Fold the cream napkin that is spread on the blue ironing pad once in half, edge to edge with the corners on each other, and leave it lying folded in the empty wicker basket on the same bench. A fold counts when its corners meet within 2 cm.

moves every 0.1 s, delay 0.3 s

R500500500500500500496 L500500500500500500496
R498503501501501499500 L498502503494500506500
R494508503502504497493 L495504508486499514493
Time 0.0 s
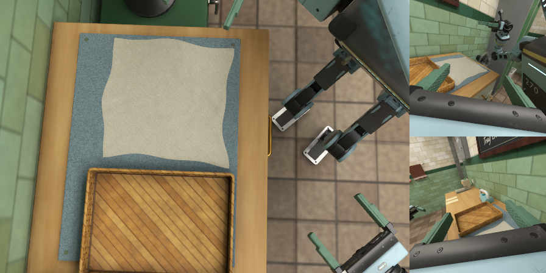C580 R495658334459510409409499541110e506722414 L561687245440508580580504560110e652732208

R490513505502506495500 L491507514477499522500
R487518506503508494493 L489509518469500529493
R485520505504509494500 L488510519465501532500
R485520504504509494493 L487511519464502532492
R485521503504509494500 L487511520463503531500
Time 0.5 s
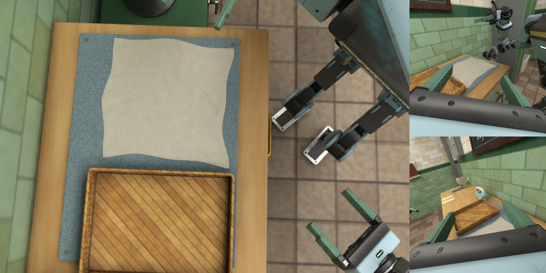C580 R491663335452516414413503549092e507724415 L558690250436514576571548551092e648735210

R485520502504508494493 L487510520462504530493
R484520501504508494500 L488510519461505530500
R484520501504509495493 L488511519461506529493
R486520499504509495500 L488511520461507527500
R486520498503509495492 L488510519460508526493
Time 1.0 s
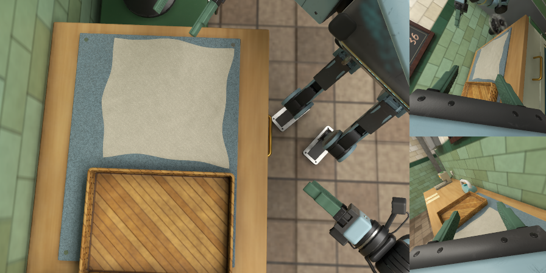C580 R482674337442528424422509563078e510726417 L550695261430525567526596492077e641738213

R486520498503509496500 L488510519460509525500
R488520497503509496493 L488511519460510524493
R489520496503509496500 L488510519459511523500
R488520496503509497493 L488510520459512523493
R487519495503509497500 L488511520459513521500
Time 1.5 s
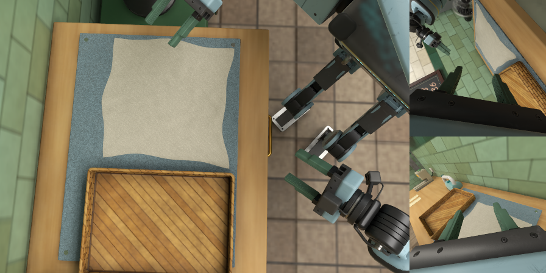C580 R474686336432538437435510576056e510725419 L544702272425535556474563427056e633735213

R487519494503508497493 L488510519458514520493
R487518494503508497500 L488510519458515519500
R488518493503509497493 L489511519458516518493
R488518493503509497500 L489510519457516516500
R488518492503508498500 L488510519457517515500
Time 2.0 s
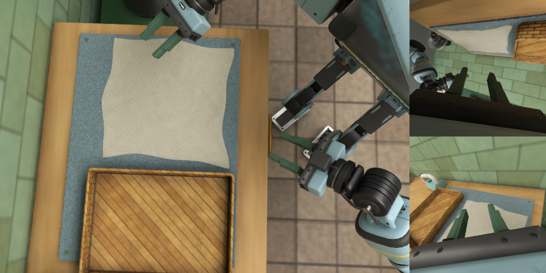C580 R467697333426546451450509586042e508720420 L537707283422545545443479421042e623726212

R488517492502508498500 L488510520458518514500
R488517491502509498500 L489510519458519513500
R489517491502509499500 L489510519457520511500
R489517490502508499500 L489511519457521510500
R489517490502508499500e493508478 L489510520458522509500
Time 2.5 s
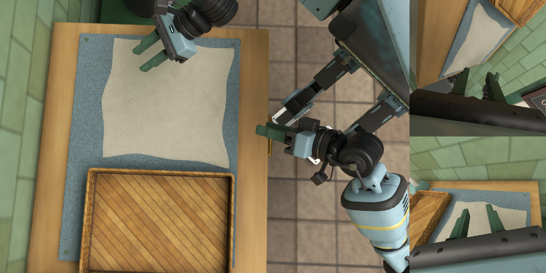C580 R460706328421551467466507594035e503718413 L530713293421553531441420488035e610711214

R489516490502509500500e492502481 L489510519458522508500
R490516490502509500500e492499482 L489510519458522506500
R490516489502508500500e493499482 L489510519458523505500
R490515489502508500500e494499482 L490510518460523504500
R491514490502508500500e494498483 L490509517463522502500
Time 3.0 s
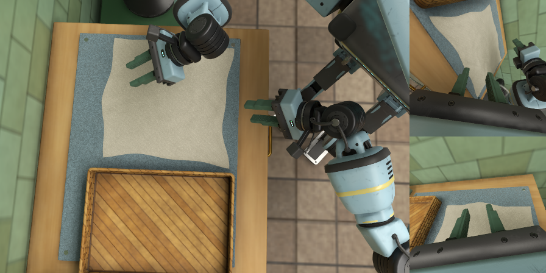C580 R454716323417553483482503598035e498721401 L524719304422561517468438571035e595689223

R493511491501506501500e494495488 L492508515469519501500
R494509493501504501500e494492492 L494506511476515500500
R497505496500503500500e496493496 L497503507486509500500
R499502499 L499501503495503500500
hold
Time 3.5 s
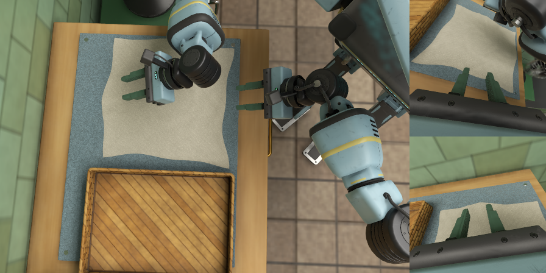C580 R449723318415553496495500600035e495719393 L519723312425565506504495600035e586671238

R500500500
hold
R496506500 L494506500
R490516501e501497507 L483516501
R487523502501499500500e500493510 L477524502
R486525502e499491509 L477526502
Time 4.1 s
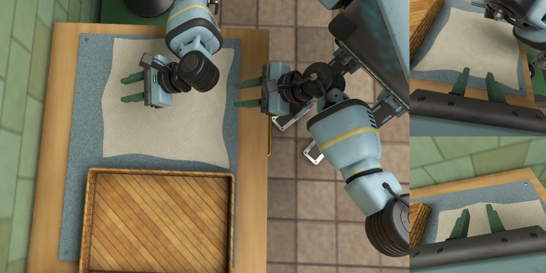C580 R449723317415553496496501600035e495719393 L518724313425566505507500600035e585671240

R489525501e499491506 L483525501500501500500
R494523501e498489504 L489523500
R497520500e498491503 L494521500
R499517501e498493502 L498518500
R500511501e499495501 L500510500
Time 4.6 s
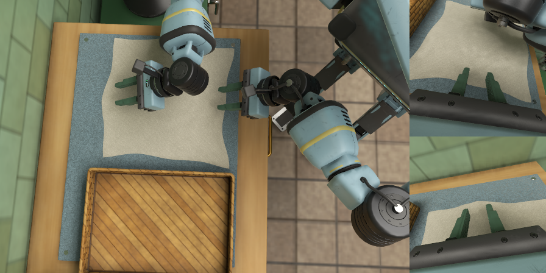C580 R442736318415553496495500600035e494714397 L508737313425566505507500600035e581680244

Re500498500 L501504500
hold
hold
R500505500501500498490 L500503500500500499490
hold
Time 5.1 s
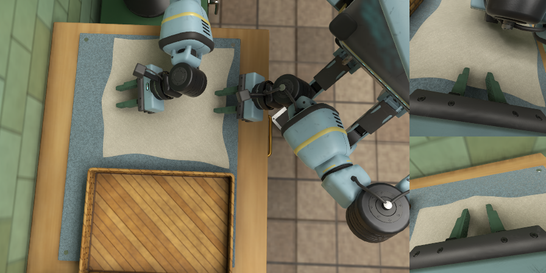C580 R442741318415552496495500600035e494712397 L507742313424565506507500600035e580683245

R500504500501500497490 L500504500501500497490
R500504500501500496500 L500504502501500496490
R500504501501500496491 L500504502500500496490
R500504501501500496500 L500504503500500497492
L500504503501500497492
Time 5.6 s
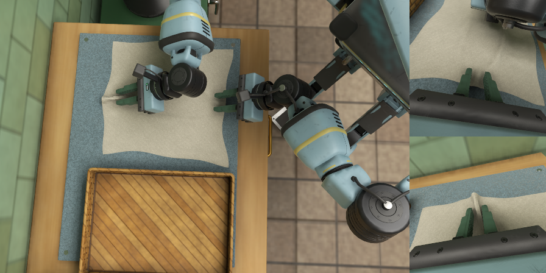C580 R442741318416553496495500600017e494711397 L507742313425566505507500600019e580683245

R499504501500500497500 L500504501501501496500
R499504501500500496500 L500504501500501496500
hold
hold
R500491501 L501492501
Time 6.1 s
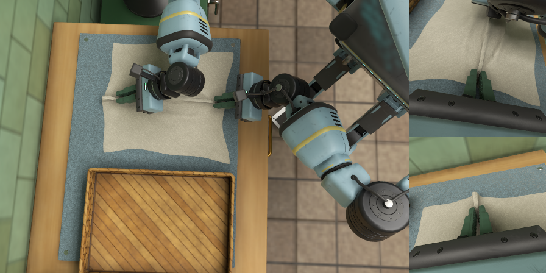C580 R442741318418557496495501600008e494711397 L507743313428570505507500600008e580682245

R499478501 L501479501
R499466500 L500466500
R501462499 L501462500
R500459499 L501459499
R499457498e495485492 L500457498
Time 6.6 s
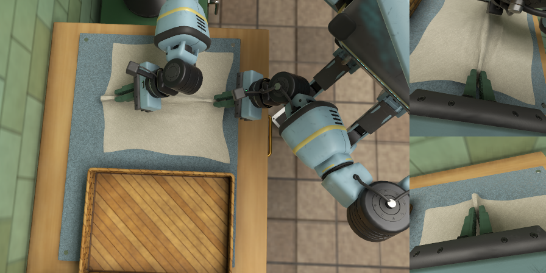C580 R442735318419559496495500600008e493708397 L507737313429571505507500600008e581676245

R499455495501501500500e493482486 L500455495
R499454490 L500453491
R499454484 L500454484
R499455479e494476475 L499455480
R499460478e495468475 L499460477
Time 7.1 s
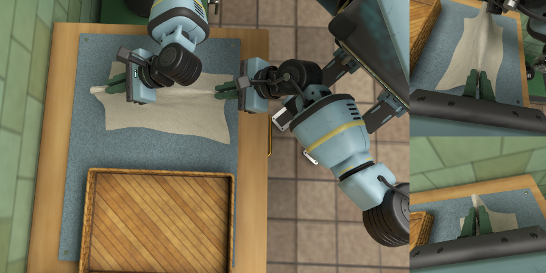C580 R442711316419559497496499600008e490700391 L507713312430571505507500600008e586664243

R499466480e497470478 L500467479
R500482487e499482487 L500481488
R499493496
hold
hold
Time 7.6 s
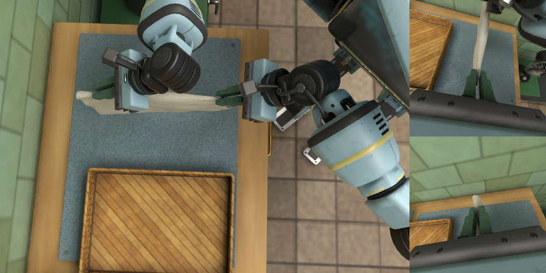C580 R442689306419559497496499600008e487686378 L507691301430571505507499600008e592656238

hold
L501500499
R500500500
hold
hold
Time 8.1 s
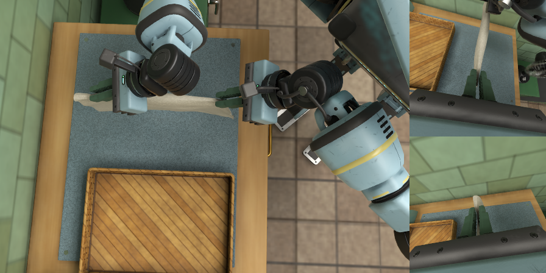C580 R441689305419559497496499600008e487686378 L506691301430571505507500600008e592656237

hold
L500500500
hold
hold
hold
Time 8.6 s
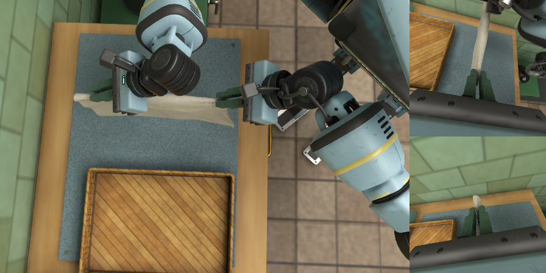C580 R441689306419559497496499600008e487686378 L506691301430571505507500600008e592656237

hold
hold
hold
hold
hold
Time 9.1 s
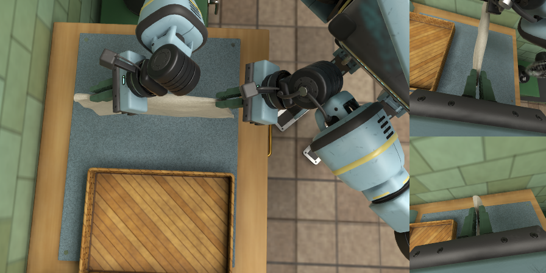C580 R441689306419559497496499600008e487686378 L506691301430571505507500600008e592656237

hold
hold
hold
hold
hold
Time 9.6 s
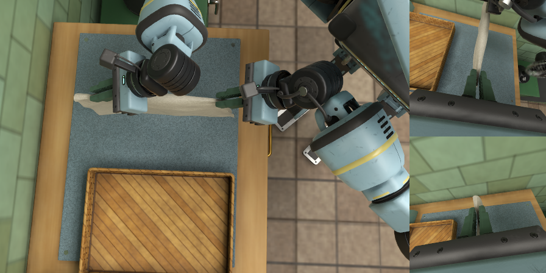C580 R441689305419559497496499600008e487686378 L506691301430571505507500600008e592656237

hold
hold
hold
hold
hold
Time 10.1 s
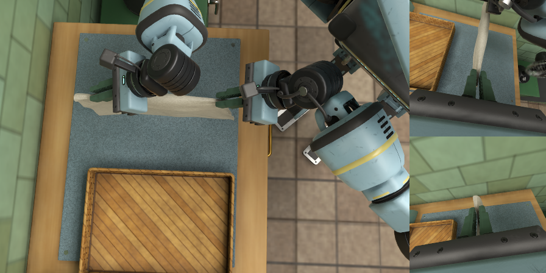C580 R441689306419559497496499600008e487686378 L506691301430571505507500600008e592656237

hold
hold
R498499485500498501500e500492492 L498498485
R497497469499496502500e500489480 L496496470
R497495458499494502500e501491472 L495496460500499500500
R497495455500493501500e502494468 L494495457
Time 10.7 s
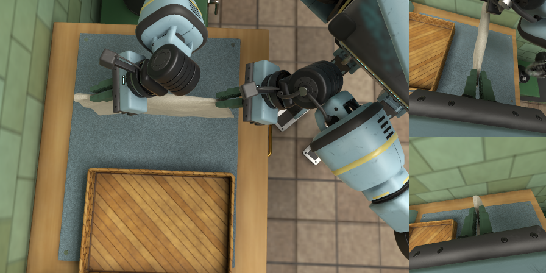C580 R441689305419559496495500600008e487685377 L506691300430571505507500600008e593656236

R497495456500494502500 L494495458
R497498457500494502500 L494498459
R497497458499494502500 L494497461500499501500
R497502462499493502500 L495502463
R498510469499493502500 L496510470
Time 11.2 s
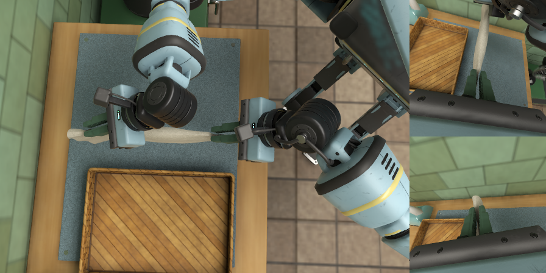C580 R439687282418556488485500599008e489682359 L503688278430571505507500600008e600659225

R499519477499493502500 L497519478
R499525487499494502500 L498525488
R500527494499495501500 L499527494
R500525494499495501500 L500525494500499500500e502510495
R500522490500495501500 L500522490e503508495
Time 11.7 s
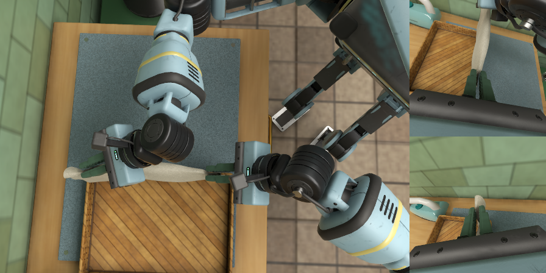C580 R438692264419553477472500596008e490685351 L501694262429571504506500600008e604667218

R500519483500496501500 L500518483
R499515477499496501500 L500515477
R500516474500496501500 L500515474
R500517473500497501500 L500518473
R499519472499497501500 L500520473
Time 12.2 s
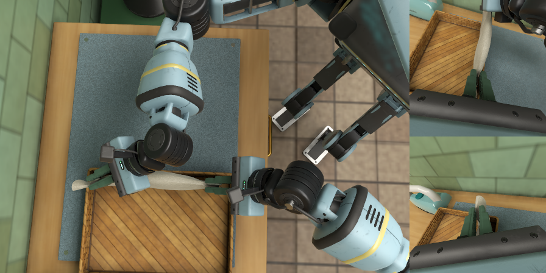C580 R438704258420552469465501593008e491692349 L501706255429571504505500600008e607673215

R499521472499497501500 L500521472
R500523473500497501500 L500522473500499501500
R500523473500496501500e511505477 L501523473
R500524473500496501500e512500476 L501524474
R499524474499497501500e514500475 L500524474
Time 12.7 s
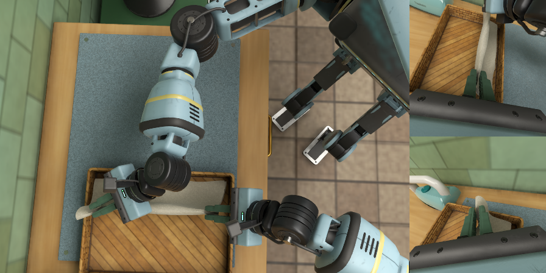C580 R437715243421550464459500591008e496696336 L501717240429571504505500600008e612681210

R500524475499497501500e517502474 L501524476
R500523477500497501500e520505475 L501524477
R500521481500497501500e519508477 L500522481
R500520485500497500500e517508481 L501520485
R499510492e511504489 L500510491499499500500
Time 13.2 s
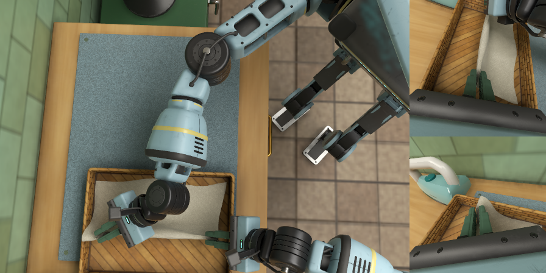C580 R437729228423549459453500588008e505698322 L501730227429570503504500600008e615689207

R499502498e504501497
hold
hold
hold
R500500499500500500518 L500500499500500500518
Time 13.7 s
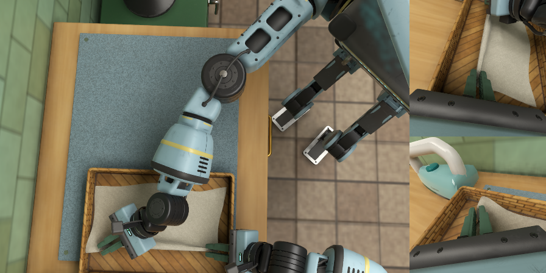C580 R437735223424548457450500587008e510700317 L501737221429570502504500600008e616692207

R500500498 L500500498
R500499496 L500499497
R500499496 L500499496
R501497497 L500497496
R500493498 L500493498
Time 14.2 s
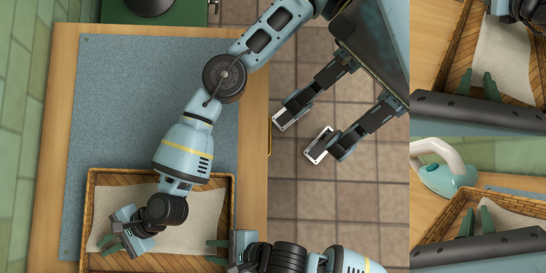C580 R436735222424548457450500587026e511700315 L501737221429570502504500600026e616692206

R500483498 L500483499
R501474500 L501474500500500500503e500483500
R503468507 L502467501
R505466514500500500506 L504466503500500500506
R509472522 L506472504
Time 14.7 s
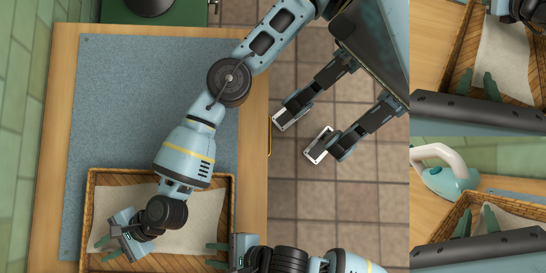C580 R437730221424548456450500587026e511696314 L501732219429570502504500600026e617688206

R513478528500500500505 L508478504500501500505
R515483535 L509482505
R517486539500500500505 L511484505500500500505
R519487542e480491545 L512486506
R519488543500500499505e484491543 L512488506500500499505e509490498
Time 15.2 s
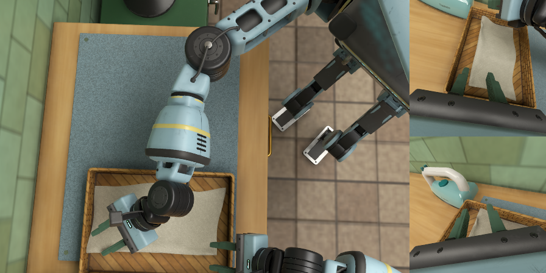C580 R442714232424548456450500587037e497689334 L505716221429570503504500600037e620681205

R519490543e488493541 L512489506
R519490543500500500505e491494540 L511489507500500500505
R519491543e493495540 L512491506
R519490543500501499505 L512490506500500500505
R520491543 L512490507
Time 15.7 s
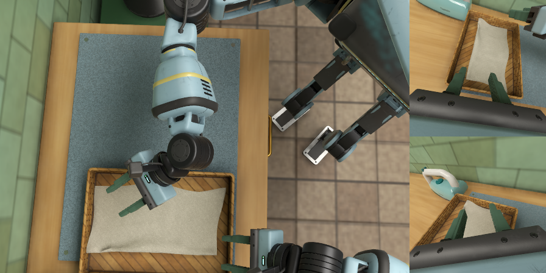C580 R452707255424548456450500587052e489685358 L511709224429571503504500600052e625676204

R519491542501500500503 L511489506500500500503
R516492537 L510491505
R513493530e502495527 L508493504
R508497518 L505496502
R503500506 L502499501
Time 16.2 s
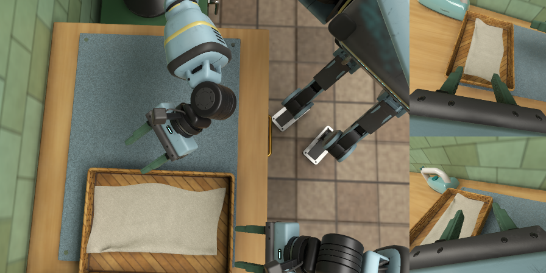C580 R463701279424547456450500587060e488683379 L517703227429570502504500600060e629673202

hold
hold
R500500500
hold
hold
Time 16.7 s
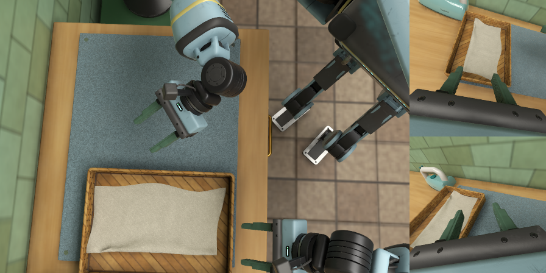C580 R466700285424548457450500587060e488682383 L519702228429570503504500600060e630673202

hold
hold
hold
hold
hold
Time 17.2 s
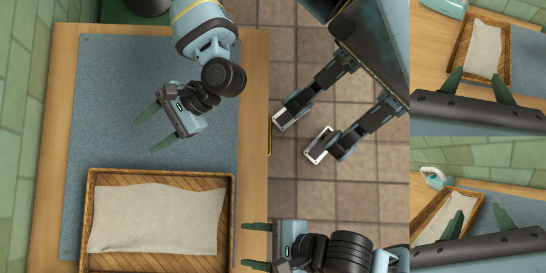C580 R466700285424548457450500587060e488682383 L519702228429571503504500600060e630673202

hold
hold
hold
hold
hold
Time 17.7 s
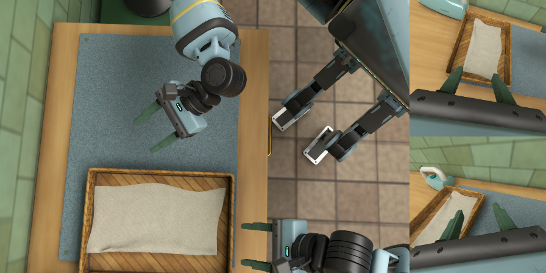C580 R466700285424548457450500587060e488682383 L519702228429571503504500600060e630673202

done
